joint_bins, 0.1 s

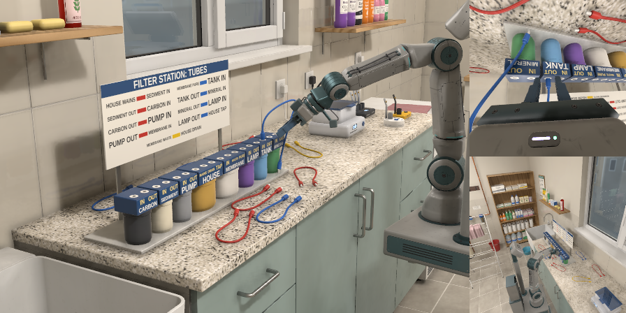R joints -13 1 35 110 -33 27 42, 466 360 1063, 65 36 -67, -48 88 0, 30. Torso joints 369. Base. Camera -688 1969 1523, 62 -74 -26, -77 -64 -2

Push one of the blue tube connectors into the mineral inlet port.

129 120 133 138 121 131 146 161 128 128 128 128
